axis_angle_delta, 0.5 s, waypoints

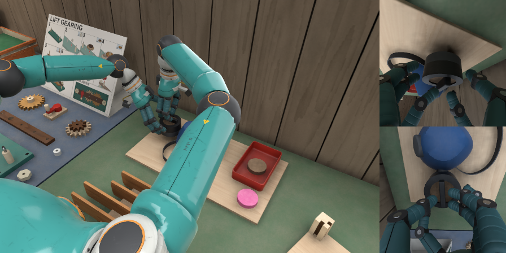R 625 -93 103, 2 4 -100, -98 22 -1, 17, tips 0 -18 145, 12 16 147, -12 16 147. L 624 -71 69, 4 -60 -80, 100 7 -1, 78, tips 0 48 146, 12 -47 146, -12 -47 146. Base. Camera -99 -353 691, 74 20 -64, 27 -96 2

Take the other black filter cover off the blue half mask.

right position: 0.0 0.0 -1.3; gripper: 1.7; thumb: 0.0 0.0 0.0; index: 0.0 0.0 0.0; middle: 0.0 0.0 0.0
left position: 0.1 -1.9 -2.5; rotation: 0.30 -0.32 0.90 0.2; gripper: 8.0; thumb: 0.0 0.1 0.0; index: 0.0 -0.1 0.0; middle: 0.0 -0.1 0.0
base: 0.0 0.0 0.0
